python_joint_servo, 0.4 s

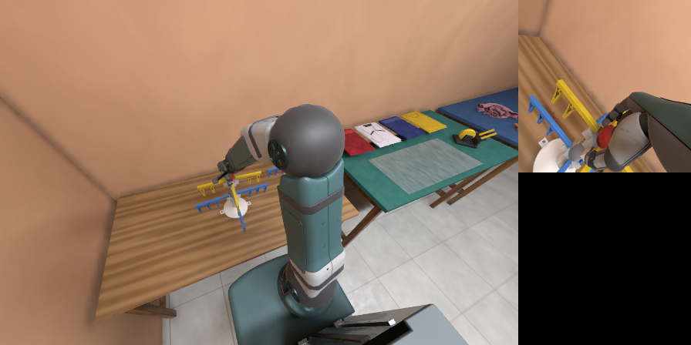R joints -11 13 126 4 0, 535 110 284, 0 0 -100, 98 19 0, 31, tips 15 15 125, 15 79 126, 6 44 75. Torso joints 650. Base. Head -20 48. Camera 14 146 881, 63 -23 -74, -34 -94 0
arm.servo_j([-0.196, 0.227, 2.199, 0.069, 0.000])
arm.gripper.move(0.031)
arm.move_thumb(0.015, 0.015, 0.125)
arm.move_index(0.015, 0.079, 0.126)
arm.move_middle(0.006, 0.044, 0.075)
torso.move(0.650)
base.move(0.000, 0.000, 0.000)
head.move(-0.351, 0.830)

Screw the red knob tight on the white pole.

arm.servo_j([-0.099, 0.244, 2.173, 0.079, 0.008])
arm.gripper.move(0.030)
arm.move_thumb(0.014, 0.015, 0.124)
arm.move_index(0.015, 0.077, 0.125)
head.move(-0.348, 0.830)
